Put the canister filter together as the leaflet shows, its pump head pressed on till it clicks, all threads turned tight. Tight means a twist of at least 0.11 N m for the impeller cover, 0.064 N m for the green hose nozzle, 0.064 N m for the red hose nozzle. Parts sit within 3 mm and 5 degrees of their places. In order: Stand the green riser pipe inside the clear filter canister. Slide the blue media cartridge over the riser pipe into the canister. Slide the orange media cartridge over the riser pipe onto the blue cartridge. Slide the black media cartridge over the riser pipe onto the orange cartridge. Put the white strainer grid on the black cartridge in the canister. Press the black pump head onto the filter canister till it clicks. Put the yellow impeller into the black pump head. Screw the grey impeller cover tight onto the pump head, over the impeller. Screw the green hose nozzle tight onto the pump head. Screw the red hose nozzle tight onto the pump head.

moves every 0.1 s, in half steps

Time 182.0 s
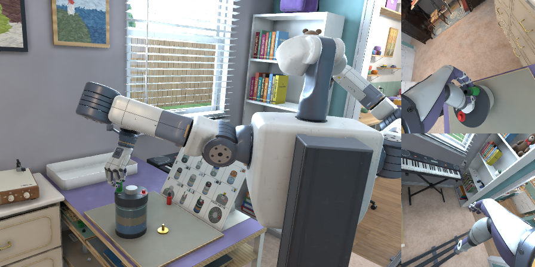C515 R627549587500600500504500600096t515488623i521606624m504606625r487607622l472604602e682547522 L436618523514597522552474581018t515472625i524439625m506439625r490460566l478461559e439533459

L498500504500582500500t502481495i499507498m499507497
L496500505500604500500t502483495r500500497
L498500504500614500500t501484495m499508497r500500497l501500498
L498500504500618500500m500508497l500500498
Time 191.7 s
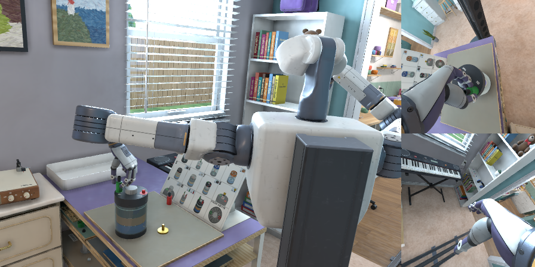C515 R627549587500600500504500600096t515488623i521606624m504606625r487607622l472604602e682547522 L437618523476597508408475529019t520472625i523438625m506437625r490457556l478458551e437547453

L503440510499476498500t499505500i500494500m500493500r500501501l500500501
L525436537499458498500t497507500i500491500m500491500r500502504l500502504
L546456568500444496500t496505500l500501503
L562502591501436495500r500502506l501502505
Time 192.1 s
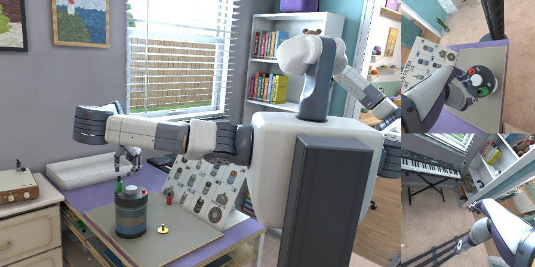C515 R627549587500600500504500600096t515488623i521606624m504606625r487607622l472604602e682547522 L441607530476597501403476504033t518478625i523430625m506429625r490459559l478460554e436548455

L566544600500434493500i500498501r500500504l500500503
L570568603500432493500t499500500r500500504l500500503
L572572603503432493500r500500502l500500502
L570570600504432495500r500500502
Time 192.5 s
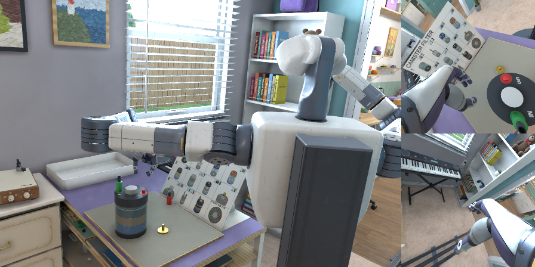C515 R627549587500600500504500600096t515488623i521606624m504606625r487607622l472604602e682547522 L453616547482598492409480465035t516479625i523428626m506428625r490459563l478460557e437557467

L572572599505432497500r500500502l501500501
L570572600505432497500l501500501
L569574598507434496500r500501501
L566578596507432496500e528554565
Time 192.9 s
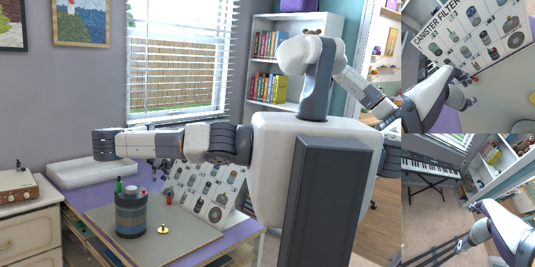C515 R627549587500600500504500600096t515488623i521606624m504606625r487607622l472604602e682547522 L470632569491599487438484423035t516478625i523428626m506428625r490459566l479460559e440569480

L557584582506436499500l500501501e531550563
L541582555507448500500
L520574525505466501500
L504546507503482501500
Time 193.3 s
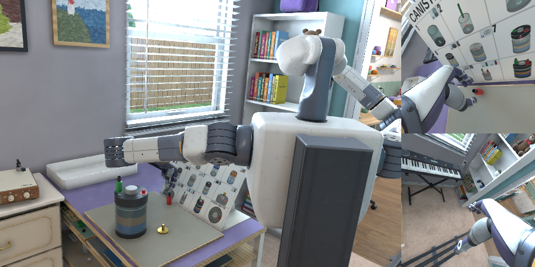C515 R627549587500600500504500600096t515488623i521606624m504606625r487607622l472604602e682547522 L479648581496599488469487406035t516478625i523428626m506428625r490460566l479461560e446578489

L498520501
hold
hold
hold
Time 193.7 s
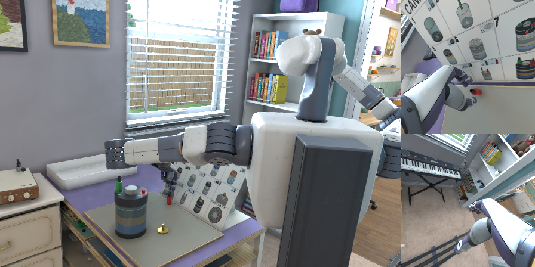C515 R627549587500600500504500600096t515488623i521606624m504606625r487607622l472604602e682547522 L479650582497599488472488405035t516478625i523428626m506428625r490460566l479461560e446579490

L500522500
L500542500t499494500i500506500m501505500
L500552500
L498540501t500494500i500507500m500505500
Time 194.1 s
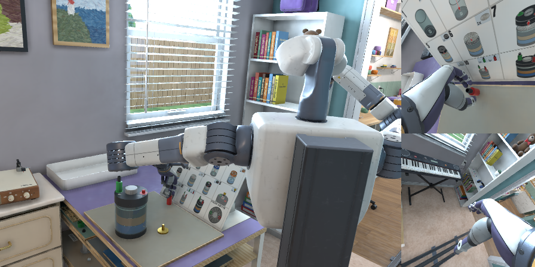C515 R627549587500600500504500600096t515488623i521606624m504606625r487607622l472604602e682547522 L479656582497599488472488405027t515474625i523433626m507431625r490460566l479461560e447581490

L500524500t500494500i500507500m500505500
Lt500495500i500507500m500505500
L500500500t500495500i500507500m500505500
Lt500500499i500501499m500505500
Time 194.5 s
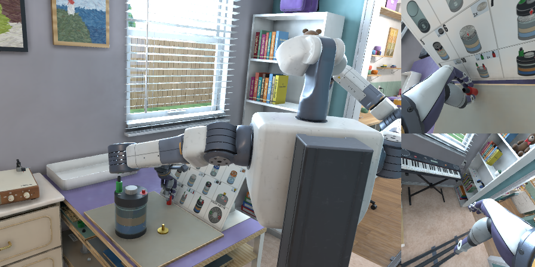C515 R627549587500600500504500600096t515488623i521606624m504606625r487607622l472604602e682547522 L479659582497599488472488405018t515471625i524439627m507437626r490460566l479461560e448583491

Lt501496499i500504499m500501500
Lt501491497i499505498m500502498r500500499l500499499
Lt501486497i499507498m500503498r500500497l501500497
Lt501488497
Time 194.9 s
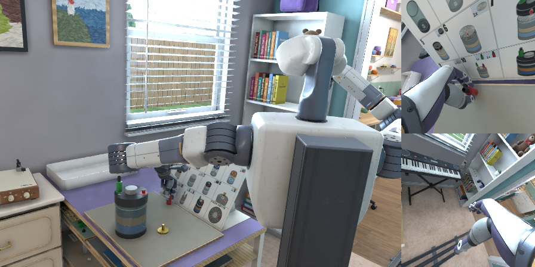C515 R627549587500600500504500600096t515488623i521606624m504606625r487607622l472604602e682547522 L479659582497599488472488405016t514470624i524440626m507437625r490460565l479461559e448583491

Lr500500497l501499497
L500486500500498500500r500500497l501500497
L500460500r500500497l500500498
L497428495502494499500r500500497l500500498
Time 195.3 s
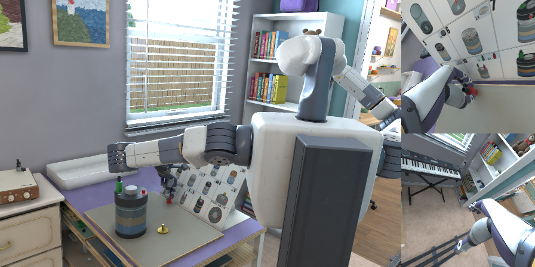C515 R627549587500600500504500600096t515488623i521606624m504606625r487607622l472604602e682547522 L479656582497599488473488404016t514469624i524440626m507437625r490460561l479461555e447581490

L494402483502492499500
L486388462502488499500r500499498l500499498
L480392437500488500500t503490497m499504498r500499498l500499498
L472404416500486500500t503488497i498507498m499505498
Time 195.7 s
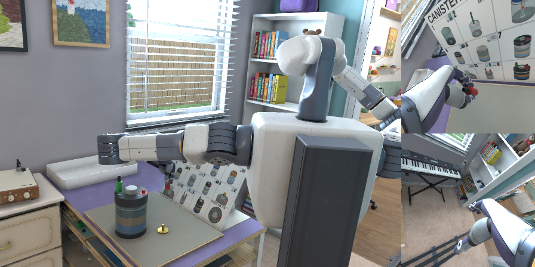C515 R627549587500600500504500600096t515488623i521606624m504606625r487607622l472604602e682547522 L476636575498599489480489403016t514469624i524440626m506437625r491460558l479460553e441571481

L468418402502486499500t503487497i498508498r499499498l500499499
L464424395502486499500m500505498l500499499
L465426393500488500500i499509497r499499499
L466430394499488498500r500498499e503404390
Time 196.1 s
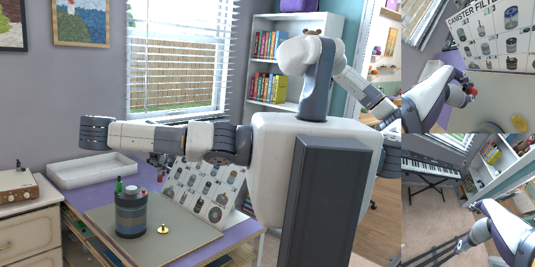C515 R627549587500600500504500600096t515488623i521606624m504606625r487607622l472604602e682547522 L469620555498600491489491401015t515469625i524440626m506438625r490459557l478459551e436552460

L465432393501486497500e516408380
L463442389502486499500e530416376
L460454384500488500500
L467482400500490500500
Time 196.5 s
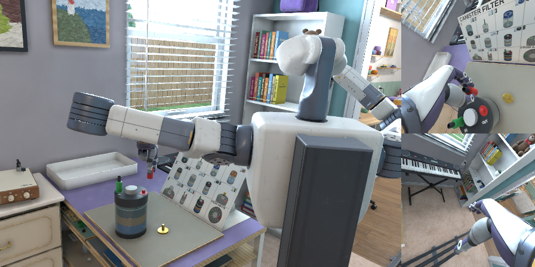C515 R627549587500600500504500600096t515488623i521606624m504606625r487607622l472604602e682547522 L462608532500600492498492400015t515469625i525440626m506438625r490457556l478459551e442534436

L477518432500490500500
L489534467499494498500
hold
L497508499
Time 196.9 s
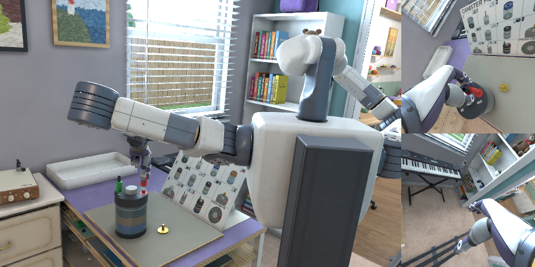C515 R627549587500600500504500600096t515488623i521606624m504606625r487607622l472604602e682547522 L459611523501600492503492400015t515469625i525440626m506438625r490457556l478459551e446529428

L500500500
hold
hold
hold
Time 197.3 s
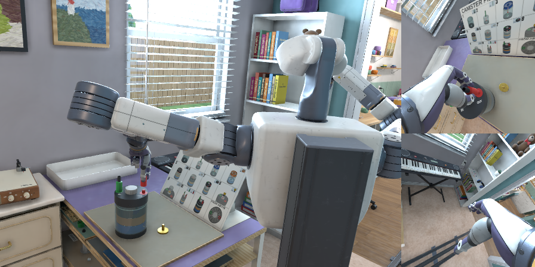C515 R627549587500600500504500600096t515488623i521606624m504606625r487607622l472604602e682547522 L459611523501600492503492400015t515469625i525440626m506438625r490457556l478459551e446529428

L499502503
L499502503
hold
hold
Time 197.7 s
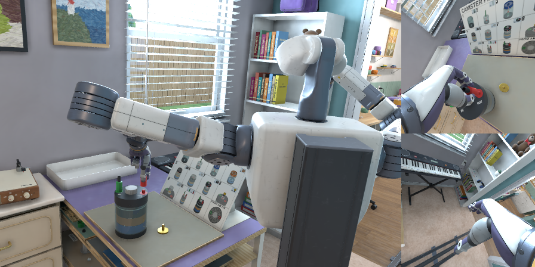C515 R627549587500600500504500600096t515488623i521606624m504606625r487607622l472604602e682547522 L459612523501600491503491400015t515469625i525440626m506438625r490457556l478459551e445530428

hold
hold
L500514500
L500528500
L500530500
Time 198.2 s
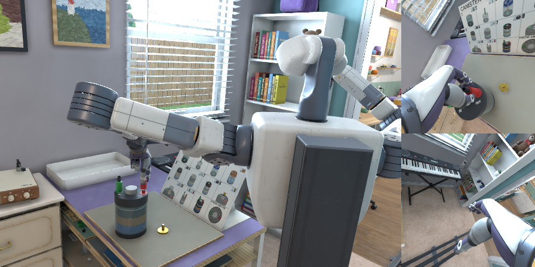C515 R627549587500600500504500600096t515488623i521606624m504606625r487607622l472604602e682547522 L459615523501600491503491400015t515469625i525440626m506438625r490457556l478459551e445530429

L500522500
L500516500501500502500
L499512498
L500508500
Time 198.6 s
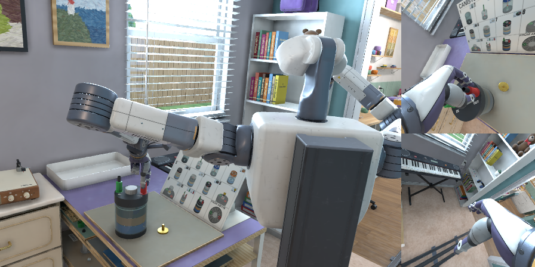C515 R627549587500600500504500600096t515488623i521606624m504606625r487607622l472604602e682547522 L459618523500600492503492400015t515469625i525440626m506438625r490457556l478459551e444531431

hold
hold
hold
L500502500499524498500t502484495i497510496m500506498e502482511
L497502499498546501500t502483494i497511496
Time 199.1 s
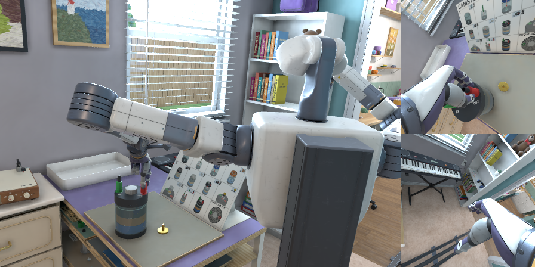C515 R627549587500600500504500600096t515488623i521606624m504606625r487607622l472604602e682547522 L459618523500600492498492400015t515469625i525440626m506438625r490457556l478459551e444530431

L497504499498562501500
L498502501500566500500t502483495
L498502501502572499500
L498502501502578499500
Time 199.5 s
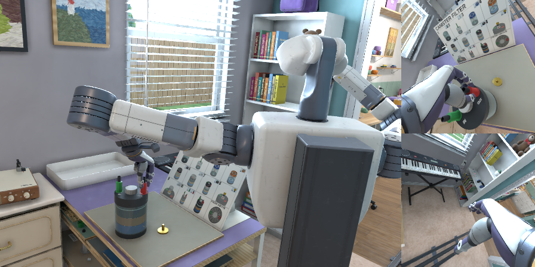C515 R627549587500600500504500600096t515488623i521606624m504606625r487607622l472604602e682547522 L459618523496600492455491411014t515469624i524440626m506438625r490457556l478459551e442534433

L498504501500592500500
L498504501498606501500
L500504500498614501500
L500504500500616500500
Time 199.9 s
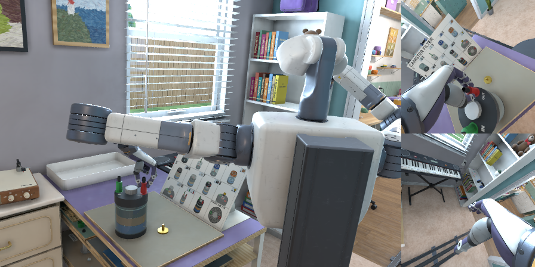C515 R627549587500600500504500600096t515488623i521606624m504606625r487607622l472604602e682547522 L459618523492600497409491460014t515469625i524440626m506438625r490457556l478459551e438544441

L498504501499616498500
L500502500497616499500
L500504500498616501500
L500504500498616501500
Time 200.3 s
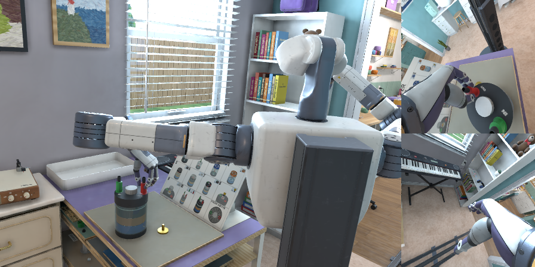C515 R627549587500600500504500600096t515488623i521606624m504606625r487607622l472604602e682547522 L459618523493600504407492536014t515469625i524440626m506438625r490457556l478459551e436551456

L500502500498616501500
L498502501498606501500t500489497i498507498m500504499
L498504501498578501500t500497500i500502500m500501500
L500502500498544501500t500501500i500498500m500498500
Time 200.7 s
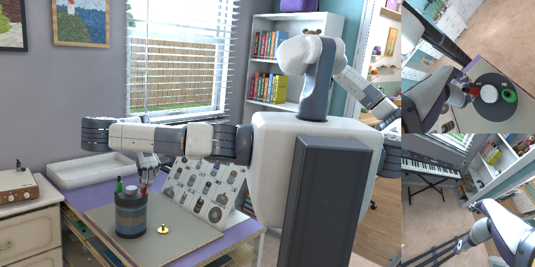C515 R627549587500600500504500600096t515488623i521606624m504606625r487607622l472604602e682547522 L459618523497600507452492587015t515469625i524439626m506438625r490457556l478459551e437556466

Lt500503500i500497500m500496500
L501504502501506502500t500506499i500491499m500493499r500500501l500500501
Lt500509499i500488499m500491500r500500503
L500500500t500506499i499492499m500495500r500501504l501502505
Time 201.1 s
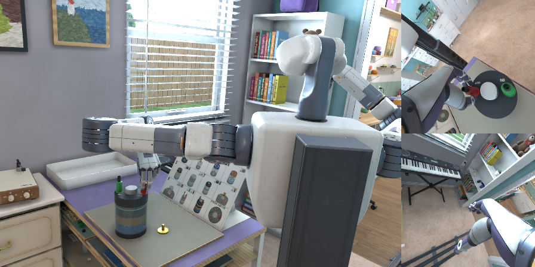C515 R627549587500600500504500600096t515488623i521606624m504606625r487607622l472604602e682547522 L459619523497600508460491591029t515475624i525431625m506431625r490457557l478459552e437557467

Lt500502500i499497500r500502507l500501503
Li499501500l501503504
Lr500500503l501502503
L499498498i500501500r500500502l501501503
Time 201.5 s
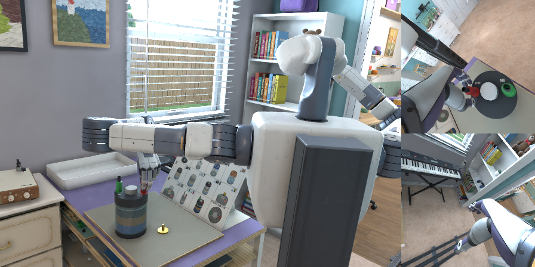C515 R627549587500600500504500600096t515488623i521606624m504606625r487607622l472604602e682547522 L459619523497600508460491591033t515478624i523429625m506429625r490459564l479462557e437557467

Lr500500502
hold
Lr500501501l500500501
hold
hold
